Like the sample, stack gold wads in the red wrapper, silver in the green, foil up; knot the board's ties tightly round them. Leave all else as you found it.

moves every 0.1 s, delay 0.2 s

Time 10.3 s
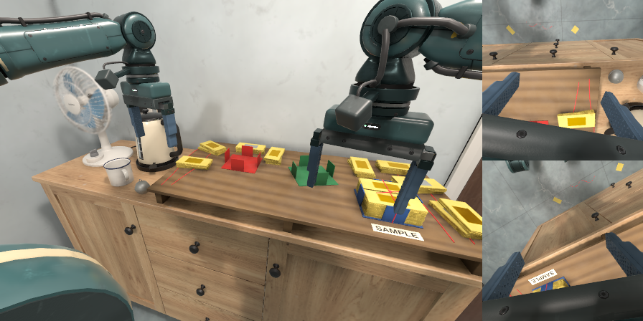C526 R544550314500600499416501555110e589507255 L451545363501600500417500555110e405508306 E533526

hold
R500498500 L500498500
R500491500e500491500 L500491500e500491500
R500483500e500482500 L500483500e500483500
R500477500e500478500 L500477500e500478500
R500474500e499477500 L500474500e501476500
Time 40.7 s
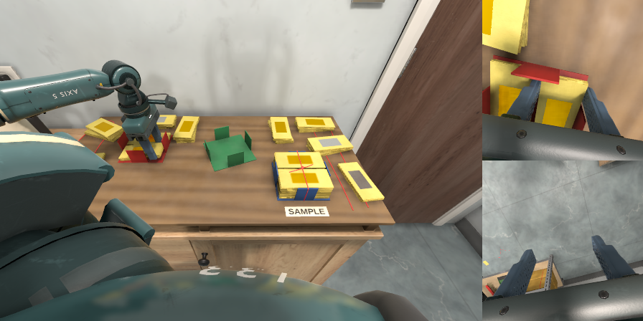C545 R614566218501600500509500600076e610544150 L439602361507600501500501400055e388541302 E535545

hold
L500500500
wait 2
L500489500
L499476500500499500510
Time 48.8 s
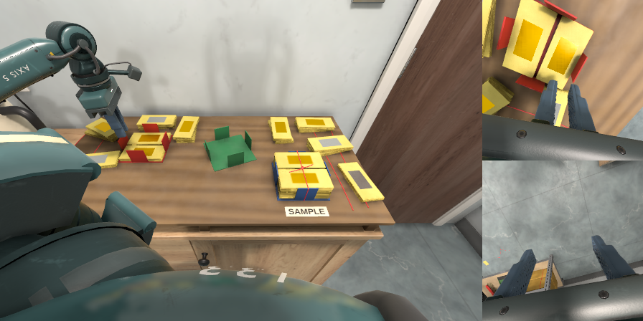C545 R614566218501600500509500600076e610544150 L422584358504600501522500402016e384543294 E535545

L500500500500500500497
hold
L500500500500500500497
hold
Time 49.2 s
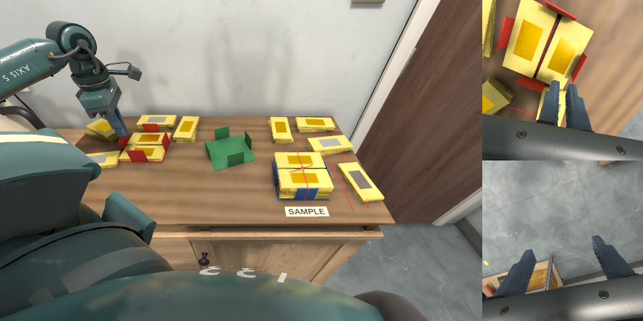C545 R614566218501600500509500600076e610544150 L422584358504600501522500402010e384543294 E535545

L499500500500500500540
L493501499500500501540
L485503497500500501540
L477507495500501501540
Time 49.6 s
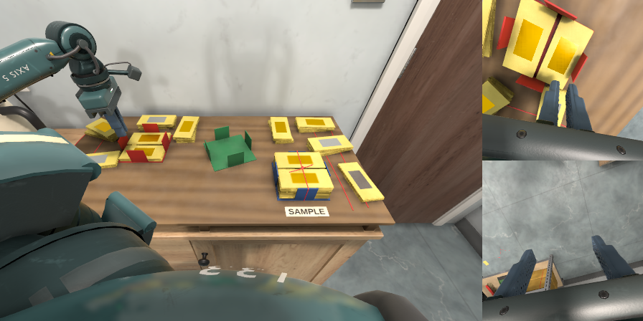C545 R614566218501600500509500600076e610544150 L422584358504600501522500402011e384543293 E535545

L471512493499501502540
L473513494499501502538
L479511496
L488506498500500501500
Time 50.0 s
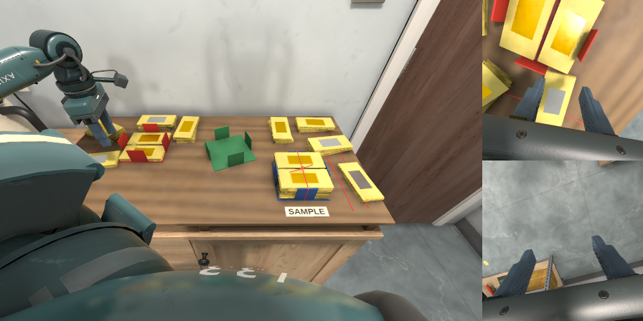C545 R614566218501600500509500600076e610544150 L412588356501600500521500402051e382543288 E535545

L496502499
hold
hold
hold
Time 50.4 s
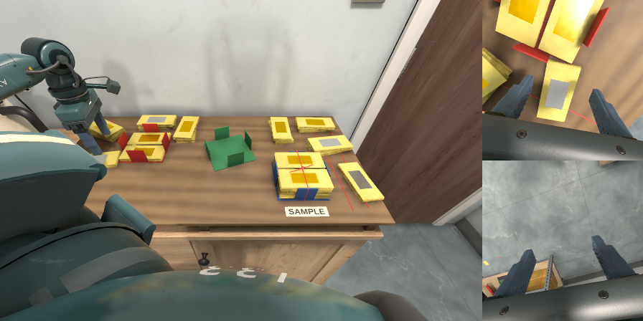C545 R614566218501600500509500600076e610544150 L407590355500600500520500402076e382543285 E535545

hold
hold
L501500501
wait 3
L500510500500500500496
L499520500e500502499
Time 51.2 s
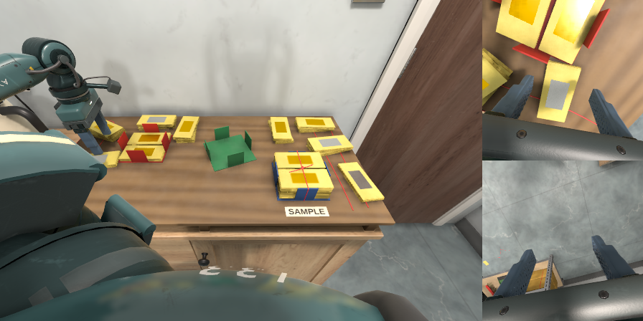C545 R614566218501600500509500600076e610544150 L408590355500600500520500402076e382542285 E535545

L499526499500500501500e500503499
L499527499e500502499
L500524499e500500500
L499518500
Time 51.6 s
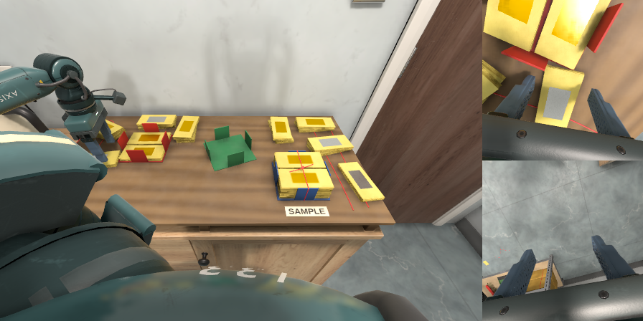C545 R614565217501600500509500600076e610544150 L407599355499600500520500402072e382543285 E535545

L500510500
L500504500
hold
L500500500
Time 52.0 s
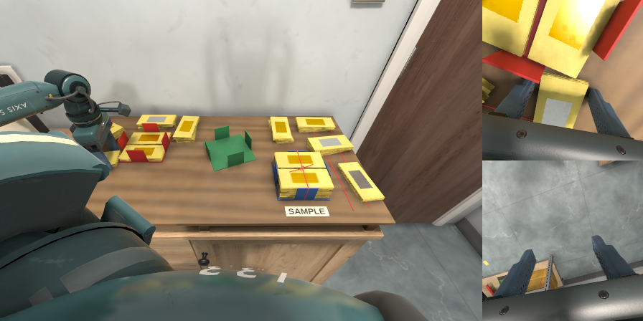C545 R614565217501600500509500600076e610544150 L407605355499600500520500402072e382543285 E535545

L500500500500501500497
hold
L500500500500500500497
hold
L500500500500500500497
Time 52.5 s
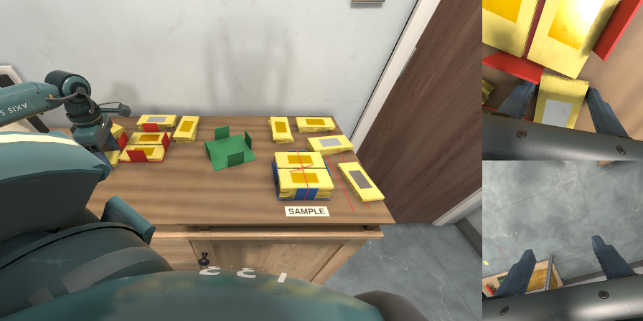C545 R614565218501600500509500600076e610544150 L407605355499600500520500402069e382543285 E535545

hold
L500500500500500500497
hold
L500500500500500500497
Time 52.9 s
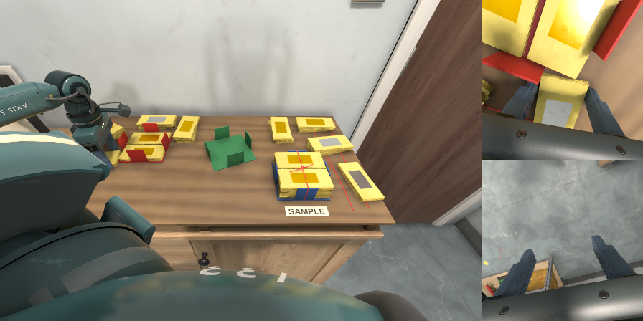C545 R614565218501600500509500600076e610544150 L407605355499600500520500402063e382543285 E535545

hold
L500500500500500500497
hold
L500498500500500500497
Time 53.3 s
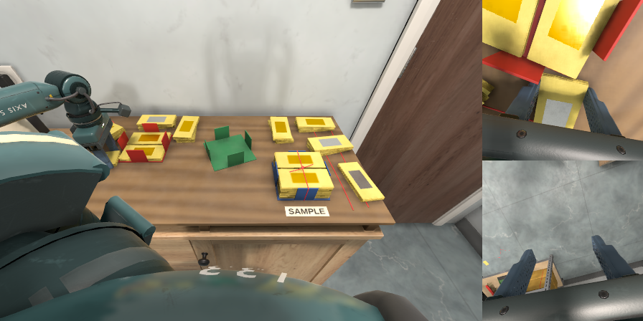C545 R614565218501600500509500600076e610544150 L407605355499600500520500402057e382543285 E535545

L500486500500500500497
L501472500500500500497
L505460501500499500497e501502503
L513457503500499500497e502503508
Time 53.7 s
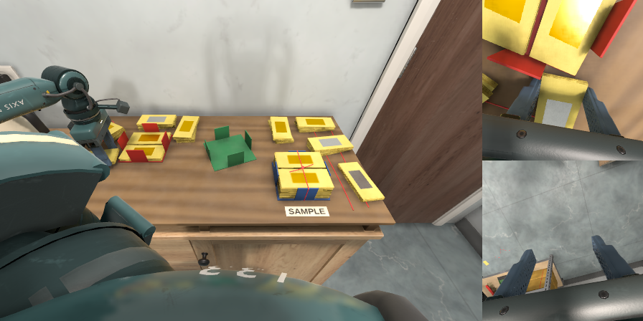C545 R614565217501600500509500600076e610544150 L407601355499600500520500402055e382543285 E535545

L530467508501499499500
L546482511500498498497
L553490512500497498500
L554492512501497498500
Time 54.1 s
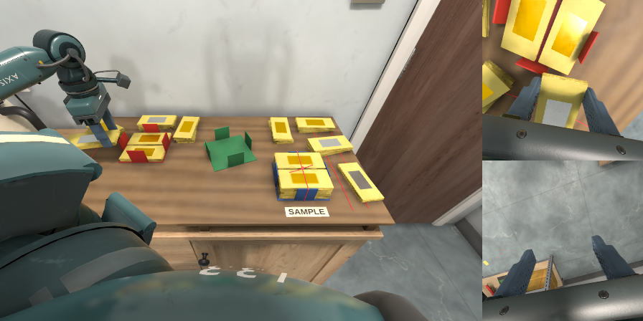C545 R615566218501600500509500600076e610544150 L414587357500600501521501402055e383543289 E535545

L553493512501497497500
L554494512501497497500
L554496513501497497500
L554498513501498497500
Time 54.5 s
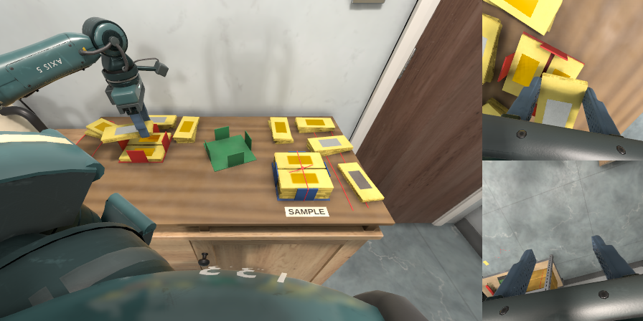C545 R614566218501600500509500600076e610544150 L437583362503600501525500403055e389541304 E535545

L555500512501498497500
L554502512501497498500
L553504512501497498500
L554506513501497497500e535496528
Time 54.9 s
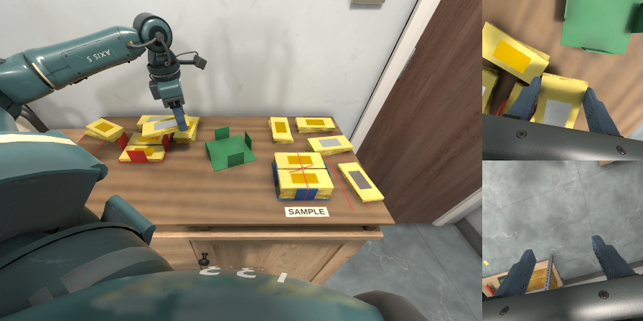C545 R614566218501600500509500600076e610544150 L464582368508600503530500405055e400539319 E535545

L554507512501497497500
L551507512501498497500
L544508510501498498500
L533505508502498498500
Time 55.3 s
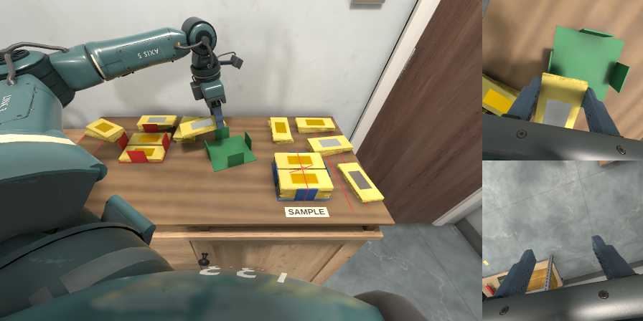C545 R614566218501600500509500600076e610544150 L485584372511599504534500406055e415538332 E535545

L518502504501499499500
hold
hold
hold
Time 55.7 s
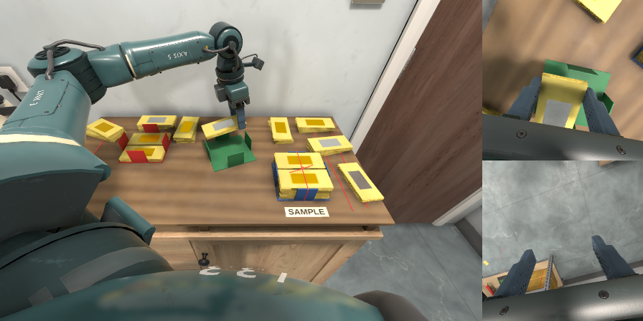C545 R614566218501600500509500600076e609544150 L499587376513599505536500407055e426539338 E535545

hold
hold
L502508499
L503514499501500499500
L501515500
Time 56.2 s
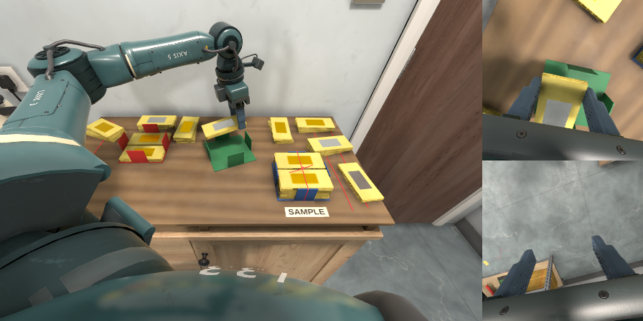C545 R614566218501600500509500600076e610544150 L499587376513599505536500407055e426539338 E535545

L498512501
L497514501
L498517501499500501500
L499520501499500503500
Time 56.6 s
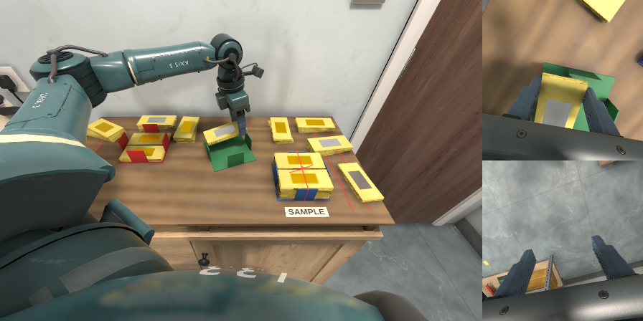C545 R614566218501600500509500600076e610544150 L500593376514599506536501407055e426541338 E535545

L500521501499500505500
L500518500497500507500
L500514500496500509500e518498507
L500508501498500506500e513496505
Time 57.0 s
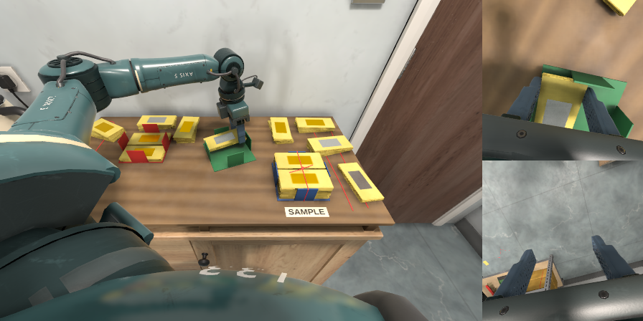C545 R614566217501600500509500600076e610544150 L499600376511599505536501407055e428543338 E535545

L500502501500500502511e506501502
L500500500e500501500
hold
hold
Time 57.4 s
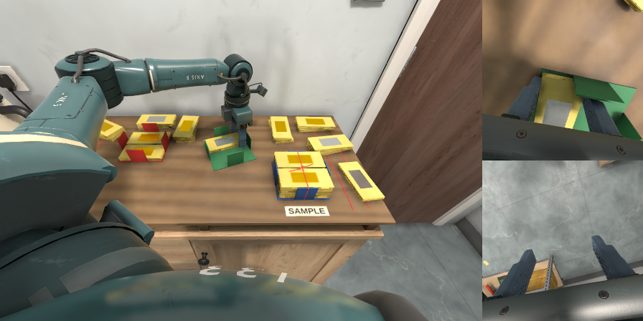C545 R614565218501600500509500600076e610544150 L499605376501600501536501407059e433543340 E535545

L500500500
hold
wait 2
L500487500
L501473499500500500510
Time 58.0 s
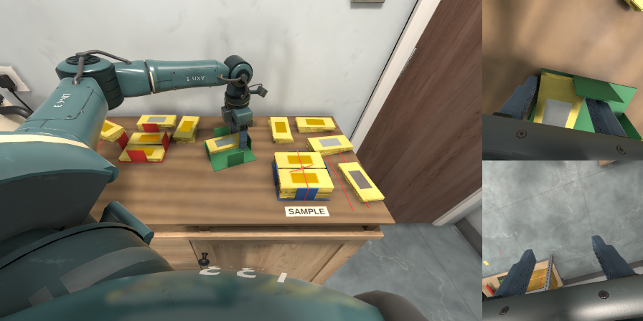C545 R614565217501600500509500600076e610544150 L499605376501600501536501407066e433543340 E535545

L505463497500503500500
L512461493499507500500
L526472484499515501500
L538485476500523501500
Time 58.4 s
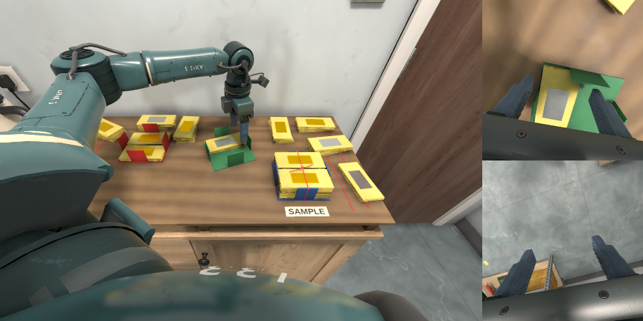C545 R614565218501600500509500600076e610544150 L500597376501600501535501406075e433540340 E535545

L543492472500526500500
L544494472499526500500
L544495472499527500500
L544496473500527500500e536493502
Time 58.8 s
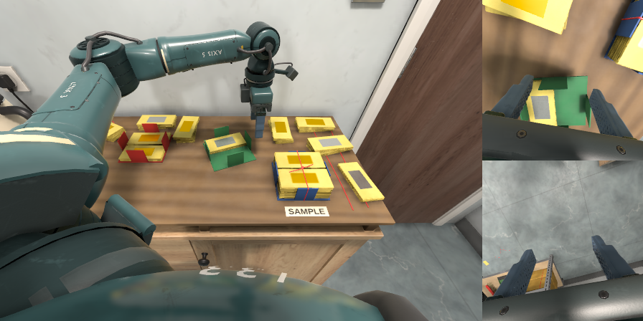C545 R614566218501600500509500600076e610544150 L515586366501600501505501400076e443537343 E535545

L544497472500527500500e537493500
L544497472500526500500e539497498
L543500472500526500500
L543502472500527500500
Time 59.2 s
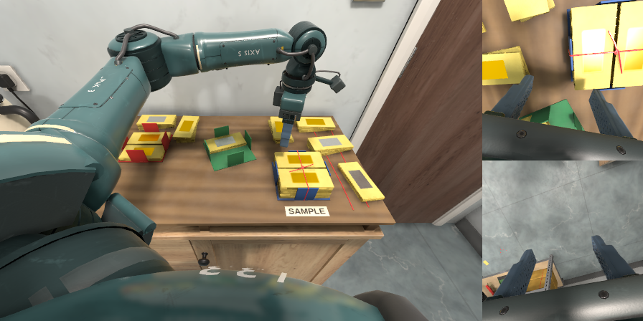C545 R614565217501600500509500600076e610544150 L532584356501600500469500405076e459534344 E535545

L544503472500527500500
L544504473500526500500
L544505472500526500500
L544507472500526500500
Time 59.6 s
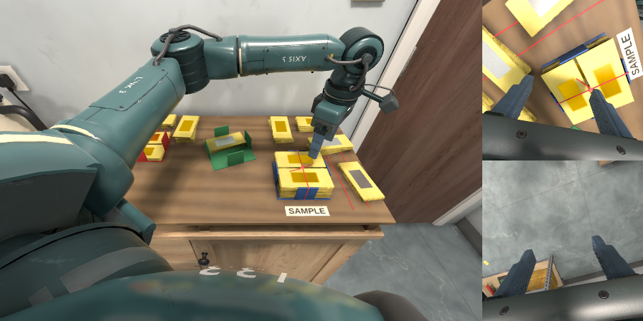C545 R614565217501600500509500600076e610544150 L551584343500600500434500425076e478534341 E535545

L543508472500527500500
L541509474500526500500
L535507478500522499500
L526505484500516499500
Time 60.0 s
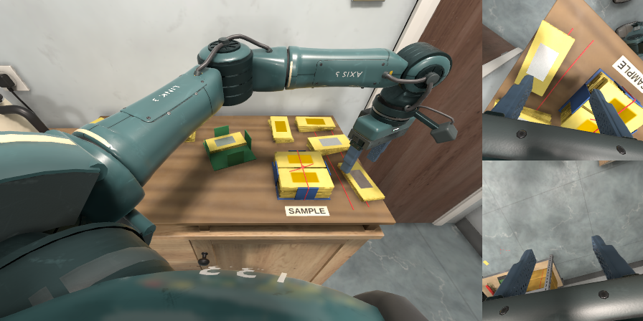C545 R614565218501600500509500600076e610544150 L572587329499600500408499462076e497536332 E535545

L514503491500508500500
L505501497500503500500
hold
hold
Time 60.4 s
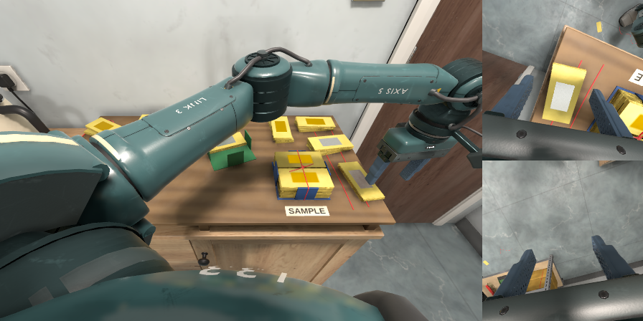C545 R614565218501600500509500600076e610544151 L584589322499600500401499485076e509537324 E535545

L497509500500499500497
L495520501500499501500
L493527502500499502500
L493527502500499502500
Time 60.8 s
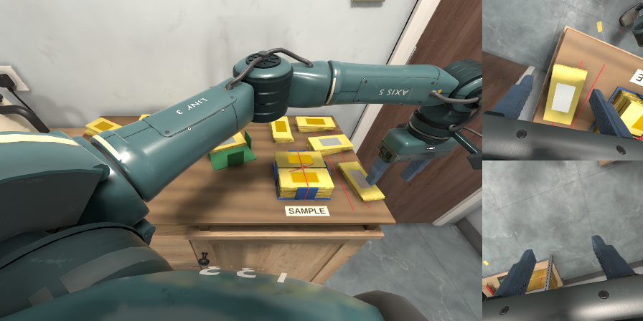C545 R614565218501600500509500600076e610544150 L584590322500600500401500486076e509538324 E535545

L495523501
L498517500
L500511499
L500504500500500500497
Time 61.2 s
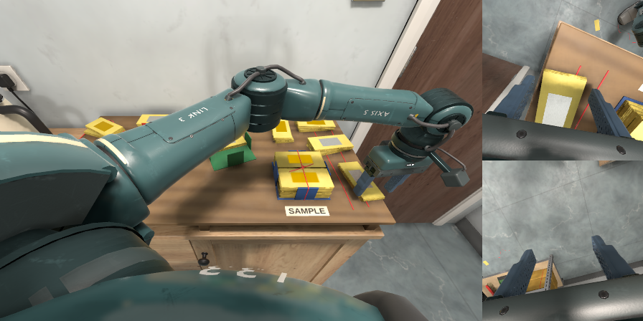C545 R614565217501600500509500600076e610544150 L581602322497600499401497485073e508543325 E535545

L500501500
L500500500500500500497
hold
L500500500500500500497
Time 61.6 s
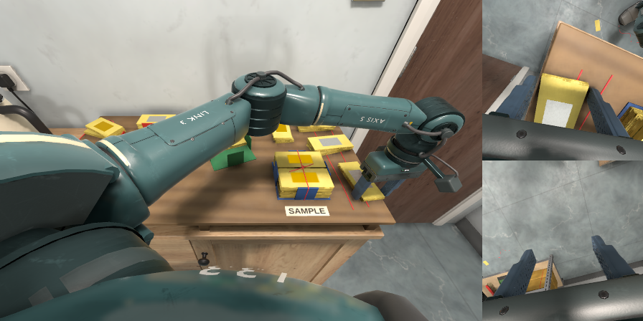C545 R614565218501600500509500600076e610544150 L581605322497600499401497484070e508545325 E535545

hold
L500500500500500500497
hold
L500500500500500500497
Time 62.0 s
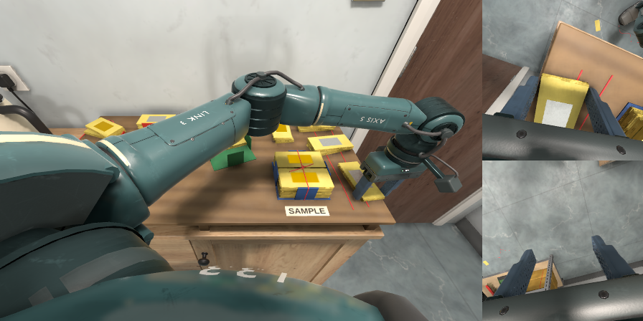C545 R614565218501600500509500600076e610544150 L581605322497600499401497484064e508545325 E535545

hold
L500500500500500500497
hold
L500498500500500500497
L500487500
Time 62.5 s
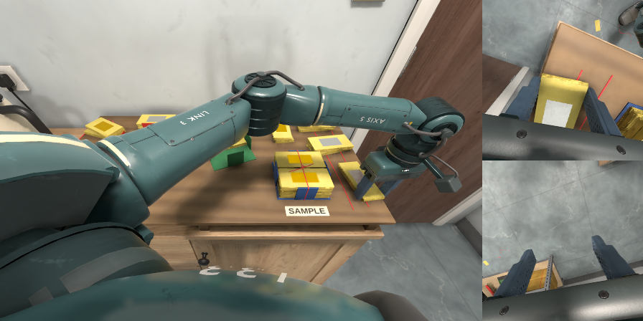C545 R614565218501600500509500600076e610544150 L581605322497600499401497484057e508545325 E535545

L500474501500500500497
L498462501500499500497
L493457503500496500497
L478467510499485499497
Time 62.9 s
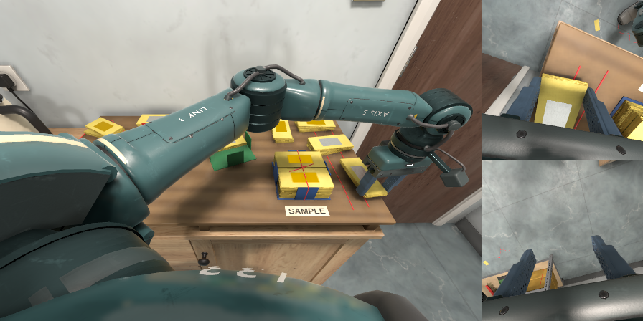C545 R614565218501600500509500600076e610544150 L581599322497600499401497484056e507542325 E535545

L463482518498475498500
L456489522498470498497
L455491522498469499500
L455493522498469499500
